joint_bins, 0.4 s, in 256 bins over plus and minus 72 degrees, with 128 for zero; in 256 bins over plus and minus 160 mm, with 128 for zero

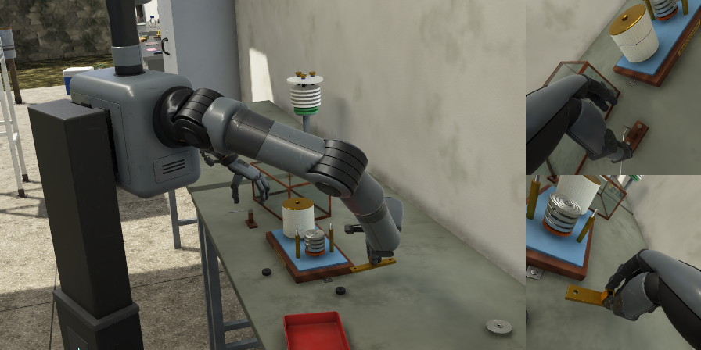R joints 33 74 -78 85 -19 15 83, 533 -294 68, 9 9 -99, 72 68 13, 0, tips 17 39 123, 25 62 125, 6 43 120, -13 42 57. L joints 32 65 -58 101 76 -34 -16, 549 224 92, 0 -1 -100, -62 78 -1, 68, tips 17 -4 124, 27 -89 125, 6 -89 125, -16 -88 121. Torso joints 833. Base. Camera -629 -1216 837, 61 71 -34, 74 -67 -6

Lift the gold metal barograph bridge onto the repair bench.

121 118 133 113 132 134 117 0 128 128 128 128 128 128 128 128 128 128 128 128 128 128 128 128 128 128 128 180 128 128 128 128 128 128 128 128 128 128 128 128 128 128 128 128
